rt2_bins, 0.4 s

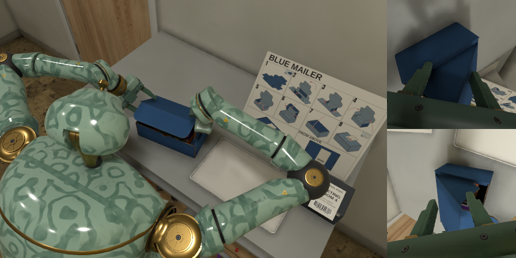R 506 -107 963, 43 24 -87, -83 -27 -49, 49. L 521 127 888, 40 -48 -78, 74 -33 58, 64. Base. Camera -46 -354 1701, 54 28 -80, 48 -88 2

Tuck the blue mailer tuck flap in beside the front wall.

0 102 175 153 113 136 78 140 128 128 128 128 128 128 102 128 128 128
